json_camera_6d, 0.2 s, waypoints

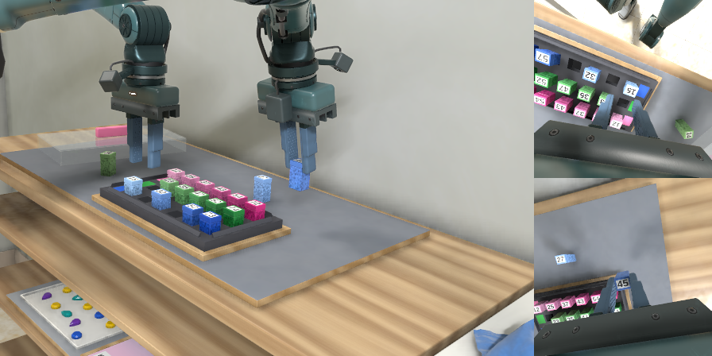R 49 -24 891, 9 90 42, 70 24 -67, 24. L -199 -33 977, -6 96 29, -79 -22 57, 34. Base. Camera 358, 6 -96 -29
{"right": {"position": [0.049, -0.024, 0.891], "rotation": [0.705, -0.358, 0.612, 0.703, 0.241, -0.669], "gripper": 0.024}, "left": {"position": [-0.199, -0.033, 0.977], "rotation": [-0.608, 0.195, -0.770, -0.792, -0.221, 0.570], "gripper": 0.034}, "base": [0.000, 0.000, 0.000]}

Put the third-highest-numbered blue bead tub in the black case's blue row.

{"right": {"position": [-0.020, -0.027, 0.888], "rotation": [0.709, -0.348, 0.613, 0.700, 0.245, -0.671], "gripper": 0.014}, "left": {"position": [-0.229, -0.049, 1.024], "rotation": [-0.507, 0.221, -0.833, -0.860, -0.195, 0.472], "gripper": 0.034}, "base": [0.000, 0.000, 0.000]}
